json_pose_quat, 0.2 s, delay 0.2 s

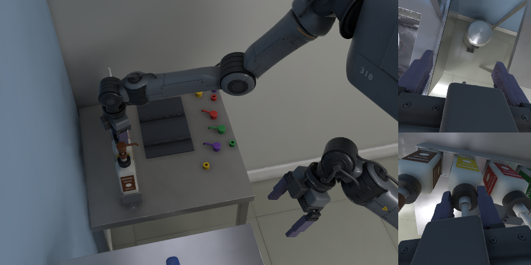R 485 -584 972, 0 0 -100, -5 -100 0, 39. L 349 -3 1185, 47 -15 -87, -30 -96 0, 94. Base. Camera 864 371 2243, -36 -51 -78, -81 58 0
{"right": {"position": [0.485, -0.584, 0.972], "rotation": [0.001, 1.000, -0.024, -0.002], "gripper": 0.039}, "left": {"position": [0.349, -0.003, 1.185], "rotation": [0.038, 0.956, -0.145, 0.254], "gripper": 0.094}, "base": [0.000, 0.000, 0.000]}

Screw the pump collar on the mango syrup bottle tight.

{"right": {"position": [0.486, -0.584, 0.972], "rotation": [0.001, 0.882, -0.472, -0.002], "gripper": 0.031}, "left": {"position": [0.350, -0.003, 1.185]}}
